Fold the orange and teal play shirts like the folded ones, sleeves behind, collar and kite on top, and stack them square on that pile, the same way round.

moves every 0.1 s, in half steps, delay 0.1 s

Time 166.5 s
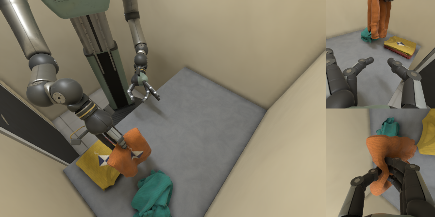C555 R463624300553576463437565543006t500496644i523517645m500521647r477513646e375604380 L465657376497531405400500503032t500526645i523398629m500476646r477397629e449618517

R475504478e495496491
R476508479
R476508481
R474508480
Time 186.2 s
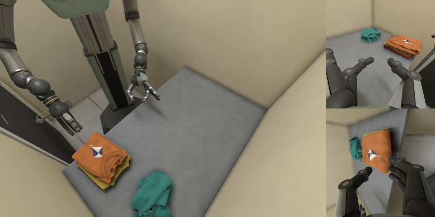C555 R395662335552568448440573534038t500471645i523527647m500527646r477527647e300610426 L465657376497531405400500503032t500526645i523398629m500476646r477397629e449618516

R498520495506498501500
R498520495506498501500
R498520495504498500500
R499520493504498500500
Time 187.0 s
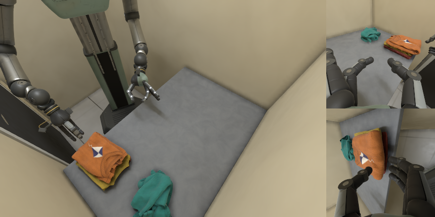C555 R394671332553572455439569539038t500471645i523527647m500527646r477527647e303611420 L465657376497531405400500503032t500526645i523398629m500476646r477397629e449618516

R504514495506498501500
R507512494506498501500e516508487
R509510493
R512510492
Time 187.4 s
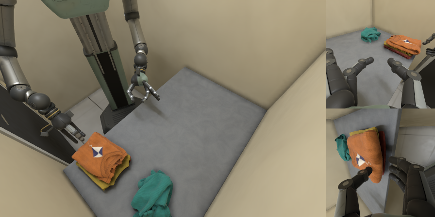C555 R395674330554574459439567541038t500471645i523527647m500527646r477527647e305612416 L465657376497531405400500503032t500526645i523398629m500476646r477397629e449618517

R515506491
R515504491
R514502493
R512498492
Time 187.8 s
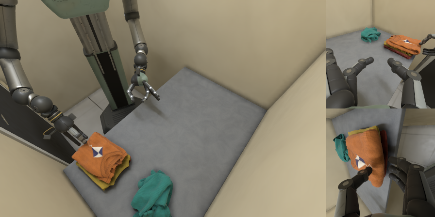C555 R398676328554574460438567541038t500471645i523527647m500527646r477527647e309614414 L465657376497531405400500503032t500526645i523398629m500476646r477397629e449618517

R511498494
R513498495
R511498494
R509498493
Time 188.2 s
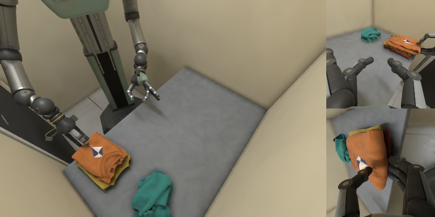C555 R401677326554574460438567541038t500471645i523527647m500527646r477527647e311615412 L465657376497531405400500503032t500526645i523398629m500476646r477397629e449618517

R509498495
R511498496
R511498496
R508498497
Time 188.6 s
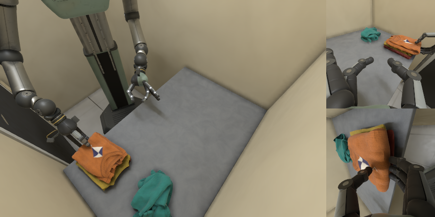C555 R403677324554574460438567541038t500471645i523527647m500527646r477527647e313615411 L465657376497531405400500503032t500526645i523398629m500476646r477397629e449618517

R507498499
R507498499
R507498499
R505498498
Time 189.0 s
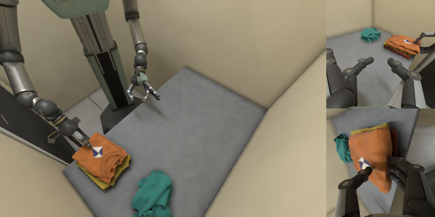C555 R404677323554574460438567541038t500471645i523527647m500527646r477527647e315615409 L465657376497531405400500503032t500526645i523398629m500476646r477397629e449618517

hold
R502498501
hold
hold
R494494508500502500500t500498500i500502500m500502500r500502500
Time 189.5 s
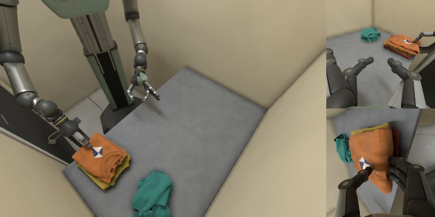C555 R405677323554574460438567541038t500471645i523527647m500527646r477527647e315616409 L465657376497531405400500503032t500526645i523398629m500476646r477397629e449618517

R487490516501504498500t500495500i500506500m500505500r500506500
R483488519503504497500t500491500i500509500m500509500r500509500
R483488519503504497500t500489500i500511500m500511500r500511500e488500519
R485486515503504499500t500488500i500512500m500512500r500512500
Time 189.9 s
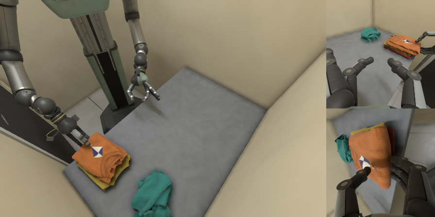C555 R402675325554574460440567544049t500466645i523533647m500533647r477533647e313615411 L465657376497531405400500503032t500526645i523398629m500476646r477397629e449618517

R489486515503506497500t500487500i500512500m500512500r500512500
R493484510506508496500t500487500i500512500m500512500r500512500
R499484508508512497500t500487500i500512500m500512500r500512500
R506480502511516496500t500490500i500509500m500509500r500509500
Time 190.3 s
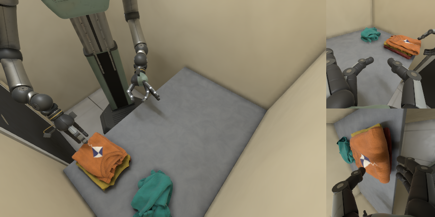C555 R400672328553574460444567550077t500452645i523547647m500547647r477547647e310615414 L465657376497531405400500503032t500526645i523398629m500476646r477397629e449618517

R509478500516518494500
R513476495518520495500
R518474495518522495500
R520472489516524494500
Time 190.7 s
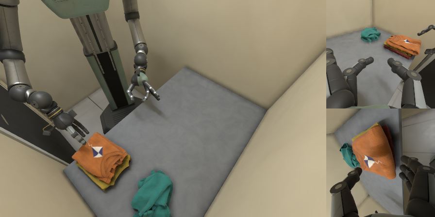C555 R402668327551577461455562564091t500445645i523554647m500554647r477554647e314616413 L465657376497531405400500503032t500526645i523398629m500476646r477397629e449618517

R522472490516522494500
R523472486518522493500e548512479
R526476485518524493500
R526482485518524495500
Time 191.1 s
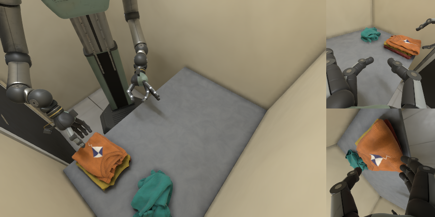C555 R407662324548579463471555578092t500444645i523554647m500554647r477554647e322618410 L465657376497531405400500503032t500526645i523398629m500476646r477397629e449618517

R524484484518524495500
R522488484518524495500
R523494486518524495500
R523498486517524496500
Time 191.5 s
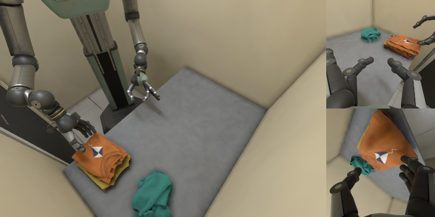C555 R412659320545582465488544589092t500444645i523554647m500554647r477554647e332620405 L465657376497531405400500503032t500526645i523398629m500476646r477397629e449618517

R522500485516524498500
R522500484514524497500
R522500484514524497500
R522502484514524497500
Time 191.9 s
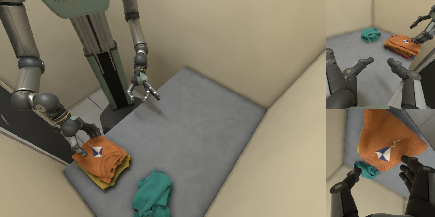C555 R417660317541585467506533594092t500444645i523554647m500554647r477554647e341620401 L465657376497531405400500503032t500526645i523398629m500476646r477397629e449618517

R522502484513524499500
R522504485513522499500
R522506485514522497500e543494486
R521506483514522497500e541492487
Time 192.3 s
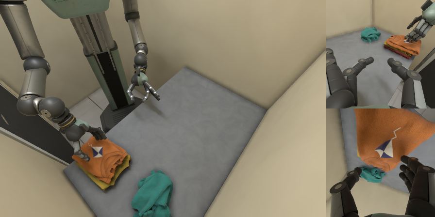C555 R422661313537588470523523595092t500444645i523554647m500554647r477554647e350619397 L465657376497531405400500503032t500526645i523398629m500476646r477397629e449618517

R522508484513522499500
R521510483512520498500
R520512485512520498500
R517512486512520498500
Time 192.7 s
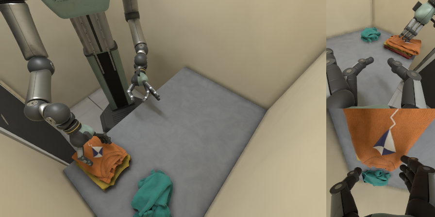C555 R427664309534590474538513592092t500444645i523554647m500554647r477554647e358616394 L465657376497531405400500503032t500526645i523398629m500476646r477397629e449618517

R520510485510518498500
R517512486510516498500
R516514487509516500500
R516514487509516500500
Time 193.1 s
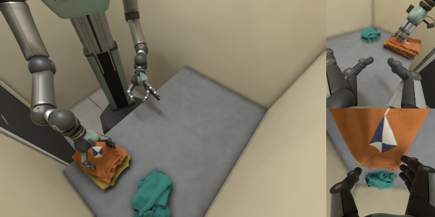C555 R431667306532592477550504587092t500444645i523554647m500554647r477554647e363614390 L465657376497531405400500503032t500526645i523398629m500476646r477397629e449618517

R514512489507514499500
R507506494
hold
R497498503500500500500
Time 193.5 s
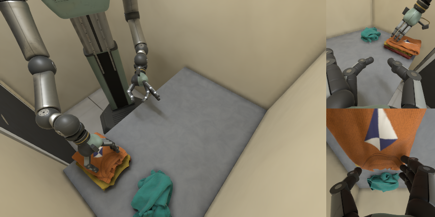C555 R433669303530593479557501582092t500444645i523554647m500554647r477554647e366611387 L465657376497531405400500503032t500526645i523398629m500476646r477397629e449618517

hold
hold
R498506504
R496512505
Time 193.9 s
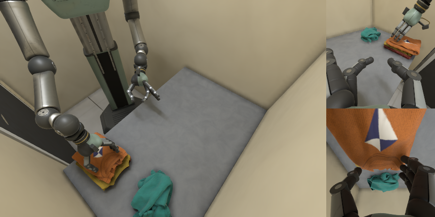C555 R433670304530593479557500582092t500444645i523554647m500554647r477554647e366611387 L465657376497531405400500503032t500526645i523398629m500476646r477397629e449617517

R491516505
R492516503
R494516504
R496514505501500498500
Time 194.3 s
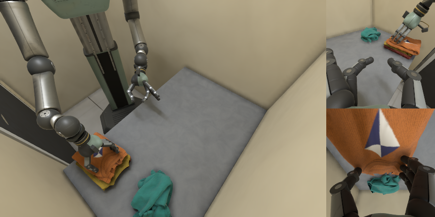C555 R432673304530593479557500582092t500444645i523554647m500554647r477554647e364612387 L465657376497531405400500503032t500526645i523398629m500476646r477397629e449618517

R496514505
R497512503
R497510503
R499508502
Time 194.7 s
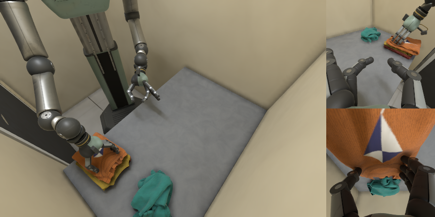C555 R431676304531593479557499582092t500444645i523554647m500554647r477554647e364612387 L465657376497531405400500503032t500526645i523398629m500476646r477397629e449618517

R499508502
R499508502
R502508501
R507508499
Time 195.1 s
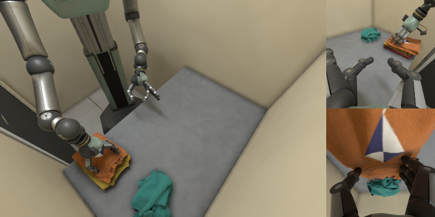C555 R431677304531593480557499582092t500444645i523555646m500554647r477554647e364611387 L465657376497531405400500503032t500526645i523398629m500476646r477397629e449618517

R511508496
R514508493497502501500
R517508490
R517506490t500499500i500498501
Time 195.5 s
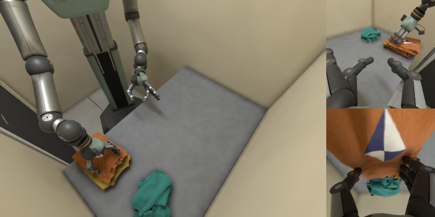C555 R433677303531593480557498582092t500444645i523556646m500554647r477554647e365610385 L465657376497531405400500503032t500526645i523398629m500476646r477397629e449618517

R517506490i500497501
R517506492i500496501
R513506495
R511506496i500495502
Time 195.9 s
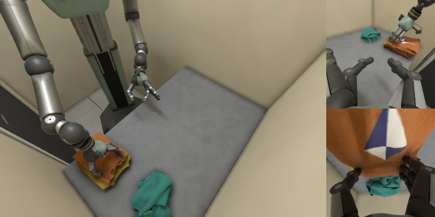C555 R436677301531593481556498583092t500444645i523557646m500554647r477554647e368607382 L465657376497531405400500503032t500526645i523398629m500476646r477397629e449618517

R507504499i500495502
R504502500i500494502
R504496502
R504488502
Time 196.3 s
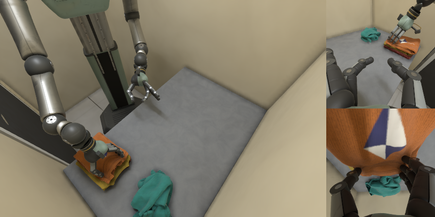C555 R437677300531593481556498583093t500444645i523556646m500554647r477554647e369606381 L465657376497531405400500503032t500526645i523398629m500476646r477397629e449618517

R502480501i500495501
R499474502
R498470504i500499500
R500468504i500502499
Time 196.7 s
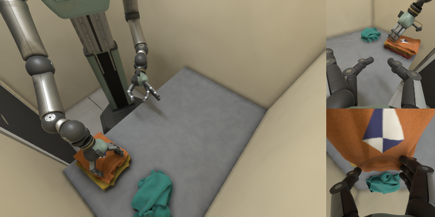C555 R438673300531593479557499582093t500444645i523551648m500554647r477554647e369607382 L465657376497531405400500503032t500526645i523398629m500476646r477397629e449618517

R501468503i500504499e508502506
R499472502
R499482502
hold
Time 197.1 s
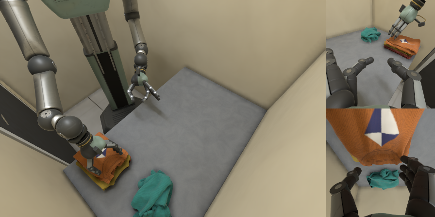C555 R438667300531593479557500582093t500443645i523554647m500554647r477554647e369608383 L465657376497531405400500503032t500526645i523398629m500476646r477397629e449618517

hold
hold
R500494504502512494500t500504500i500496500m500497500r500497500 L499498502503500499500t500504500m500497500
R502488505506524492500t500508500i500493500m500493500r500494500 L500498500504500500500t500505500m500495500
R503486508507528490500t500511500i500490500m500490500r500490500 L500498500504500500500
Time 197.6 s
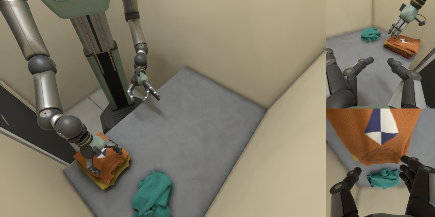C555 R438666300531592479560498580092t500444645i523554647m500554647r477554647e370609384 L465657376497532405400500503033t500526645i523398629m500475646r477397629e449618517

R503484508507528490500t500510500i500489500m500489500r500489500 L498498499504500500500
R502486510507528490500t500507500i500488500m500489500r500488500 L498498499506500501500
R503486508507530490500t500505500i500488500m500488500r500488500 L500498500506500501500
R503486508507530488500t500505500i500495500m500495500r500495500 L500498500507500499500
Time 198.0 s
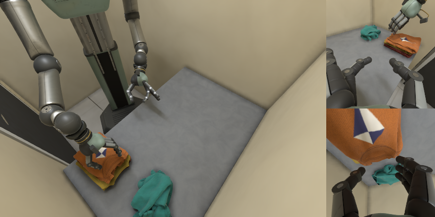C555 R439664302534591477575489565070t500454645i523542647m500542647r477542647e371611389 L465657376497535407400500503042t500530645i523398629m500471647r477397629e449618516

R502488510507530488500t500507500i500495500m500495500r500495500 L500498500507500499500
R502488510507530490500t500509500m500497500r500497500 L498498499504500500500
R502486510507530490500t500505500 L498498499504500500500
R503486508507530490500t500505500r500498500 L498498499507500499500
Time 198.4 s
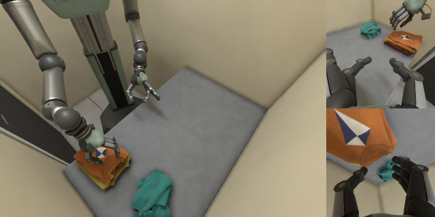C555 R439661303536590474586479546057t500460645i523535647m500535647r477535647e373614394 L465657375497540408400500503042t500531645i523398629m500471647r477397629e450618515

R503488508507530488500i500498500m500498500r500498500 L499498497507500499500
R502488510507530488500t500507498i500496499m500496499r500496499 L499498497506500501500
R502486510507530490500t500501500i500499500m500499500r500499500 L500498500506500501500
R502486510507530490500i500501500 L500498500506500501500
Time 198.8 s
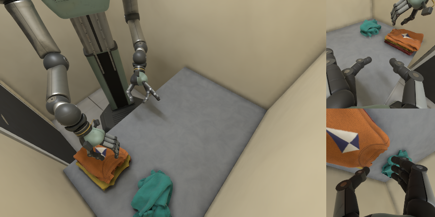C555 R440659305537588471592469524049t500465645i523532646m500532647r477532647e375616399 L465657375497544410400500503042t500531645i523398629m500471647r477397629e450619514

R501486507507532488500 L498498499507500499500
R501488507507532488500m500501500r500501500 L499498497507500499500
R503490508507532488500 L499498497506500501500
R502488510507532488500 L499498497506500501500
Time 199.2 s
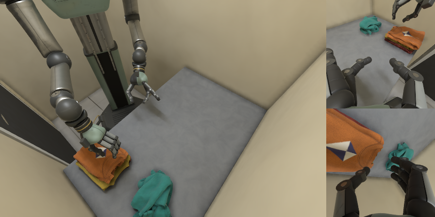C555 R441656306537587467592461500049t500465645i523533646m500532647r477532647e375617403 L465657374497549413400500503042t500531645i523398629m500471647r477397629e450620513

R502488510507532488500 L498498499506500501500
R502490510507532488500 L498498499507500499500
R501490507507530488500 L499498497505500498500
R501490507507530490500 L499498497504500500500
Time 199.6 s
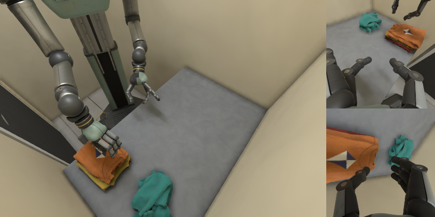C555 R442654308536586463585453475050t500465645i523533646m500533647r477533647e375618407 L465657374497553415400500503042t500531645i523398629m500471647r477397629e450620511

R500490509507532488500 L499498497506500501500
R500492509510532487500 L499498497507500499500
R501490507510532487500 L499498497507500499500
R503490508511532485500e494502499 L499496497506500501500
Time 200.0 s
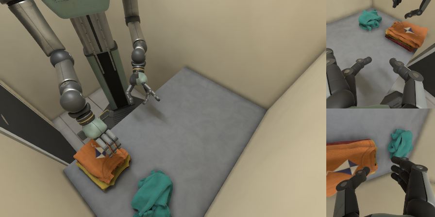C555 R442652309535585460572448453050t500465645i523533646m500533647r477533647e376619409 L465657373498557418400500503042t500531645i523398629m500471647r477397629e450621509

R502492510512530483500e495502502 L499496497506500501500
R499492508512530483500e498502506 L499498497507500499500
R499492508510530482500e496502505 L499498497507500499500
R499492508510530482500e496504505 L499498497509500500500
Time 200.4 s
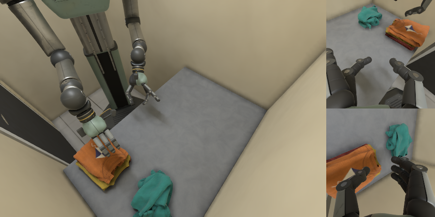C555 R443651310536584459552446434050t500465645i523533646m500533647r477533647e375620410 L465657372498561421400500503042t500531645i523398629m500471647r477397629e451622506

R500492509512530483500e500502504 L499498497509500500500
R501490507512530483500e500502504 L499498497506500501500
R501492507512530483500e499502506 L499498497506500501500
R500492509512532483500e499502506 L500498496507500499500
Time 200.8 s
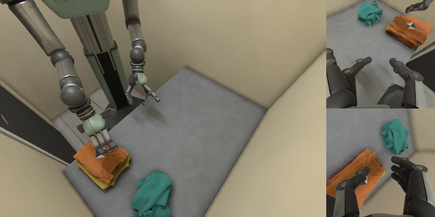C555 R443649312537583458528447420050t500465645i523533646m500533647r477533647e374620411 L465657371498565424400500503042t500531645i523398629m500471647r477397629e451623503

R500492509512530483500e500502509 L498498495507500499500
R499492508510530482500e500502509 L497498497506500501500
R499494508512530483500e497502507 L497498497506500501500
R499494508512530483500e497502503 L499498497507498499500
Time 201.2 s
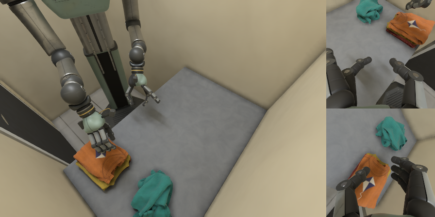C555 R443648313538582456502452412050t500465645i523533646m500533647r477533647e374621413 L465657370498569428400500503042t500531645i523398629m500471647r477397629e452624500

R499492508512530483500e497502503 L500498496507500499500
R500492509510530482500e499502506 L500498496507500499500
R500494509510530482500e499500506 L500498496506500501500
R499496508512528483500e497502503 L499498497506500501500
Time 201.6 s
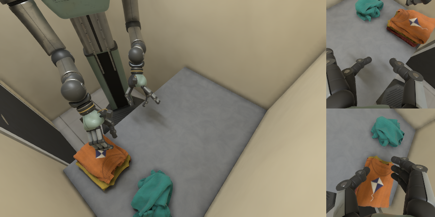C555 R443646315538581455476461411050t500465645i523533646m500533647r477533647e373622415 L465657369498573432400501503042t500531645i523398629m500471647r477397629e452625496

R499494508511528485500e499500502 L500498496507500499500
R499494506511528485500e504500506 L500498496507500499500
R501494507512528483500 L500498496506500501500
R499496508511528485500e497502503 L498498495506500501500
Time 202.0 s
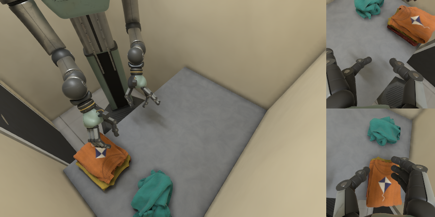C555 R443646316538580453453473416050t500465645i523533646m500533647r477533647e373622416 L466657368499576436400501503042t500531645i523398629m500471647r477397629e453625493

R499494508509528484500e493502501 L498498495507500499500
R497496507509528484500e498502504 L499498497507500499500
R499496508511528485500e501500503 L499498497506500501500
R499496508511528485500e496500498 L500498496506500501500
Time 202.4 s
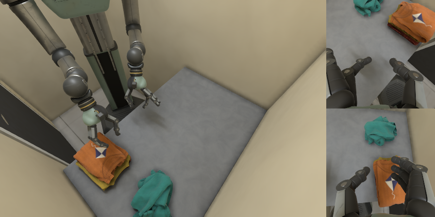C555 R443645317537579452434486427050t500465645i523533646m500533647r477533647e373622417 L466657367499580440400501503042t500531645i523398629m500471647r477397629e453626489

R499496506508524486500e498500499 L498498495504500500500
R500498504506514492500 L499498497503500499500
R498498504502506496500
hold
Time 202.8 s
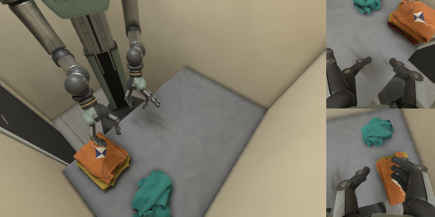C555 R443645318536579451421498438050t500465645i523533646m500533647r477533647e372622418 L466657365499582442400500503042t500531645i523398629m500471647r477397629e453626486

R499498502
hold
Re492500492
Re481502488
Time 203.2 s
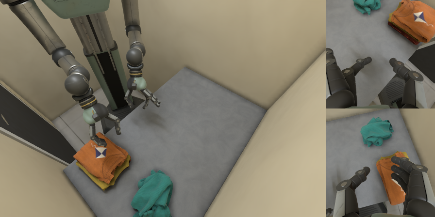C555 R443645318536579450421498439050t500465645i523533646m500533647r477533647e372622418 L466657365499582442400500503042t500531645i523398629m500471647r477397629e453626486

Re481502488
hold
hold
hold
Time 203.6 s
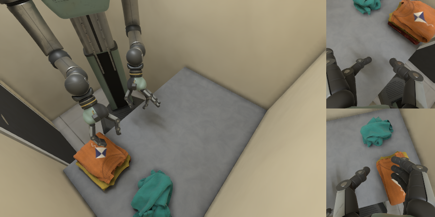C555 R443645318536579450421498439050t500465645i523533646m500533647r477533647e368623415 L466657365499582442400501503042t500531645i523398629m500471647r477397629e453626486

hold
B505500502
B514501506
B525502511
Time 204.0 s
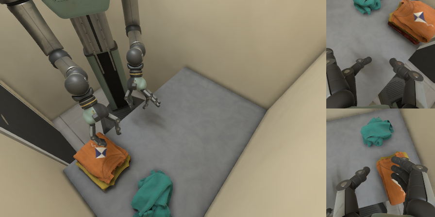C555 R444644318536579450421498439050t500465645i523533646m500533647r477533647e369623415 L466657365499582442400501503042t500531645i523398629m500471647r477397629e453626486

L502502495502500501500 B535503515
B544503519
B550504521
R500500500 B554504523
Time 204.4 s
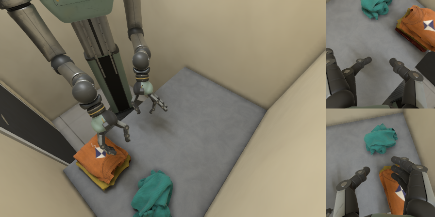C555 R457644308539579452424498435050t500465645i523533646m500533647r477533647e378623401 L477657356501582443400500499042t500531645i523398629m500471647r477397629e459626475

B555505524
B555505524
B553505523
B548504521
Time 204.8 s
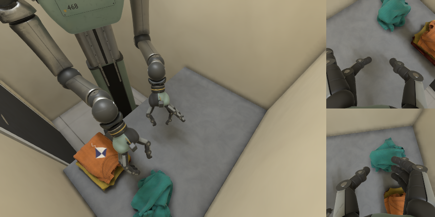C555 R480645290542579455429498430050t500465645i523533646m500533647r477533647e395623379 L497657340505582443400500491042t500531645i523398629m500471647r477397629e470626458

B542503519
B535502515
B524502511
B514501506
